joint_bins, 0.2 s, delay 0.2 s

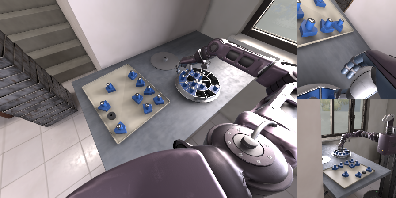R joints 69 83 -73 97 105 -53 -30, 465 -364 103, 0 1 -100, 80 60 0, 30, tips 13 18 105, 20 61 106, 5 61 105, -9 34 56, -18 33 50. Torso joints 623. Base. Head -20 57. Camera 116 -27 511, 51 -18 -84, -34 -94 0

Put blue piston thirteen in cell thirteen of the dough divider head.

144 119 111 145 138 116 104 97 128 128 128 128 128 128 128 128 128 128 128 128 128 128 128 128 128 128 128 128 128
